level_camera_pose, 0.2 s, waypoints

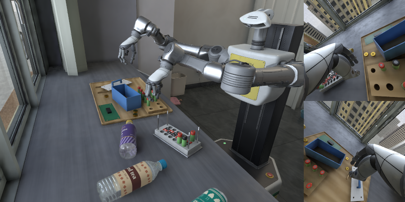R -139 316 1198, 0 100 0, -88 0 -48, 22, tips 15 31 134, 26 69 135, 7 69 135, -11 43 72. L 12 416 908, 2 100 0, 76 -1 65, 22, tips 15 -32 134, 26 -70 136, 6 -70 135, -11 -43 71. Base. Camera 521, 0 43 90, 100 0 0
R465579549500600500412500452022t500500500i500500500m500500500r500500500 L503604477502600500576499565022t500500500i500500500m500500500r500500500 B500500500

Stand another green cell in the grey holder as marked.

L498606489500600500576500565022
